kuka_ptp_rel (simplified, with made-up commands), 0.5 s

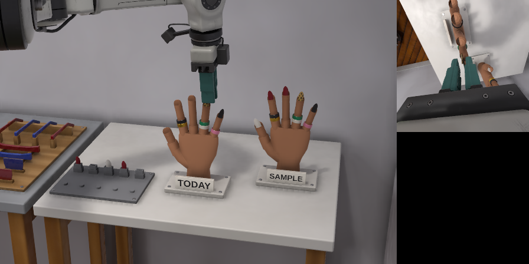R joints -27 79 88 72 -77 -84 41, 901 -131 223, 8 -4 -100, 99 7 8, 14. Torso joints 518. Base. Camera -385 -508 711, 88 27 -39, 30 -95 0

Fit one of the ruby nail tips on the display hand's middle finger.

PTP_REL {A1 -7.85, A2 1.63, A3 -1.37, A4 3.51, A5 -3.07, A6 -2.19, A7 4.67}
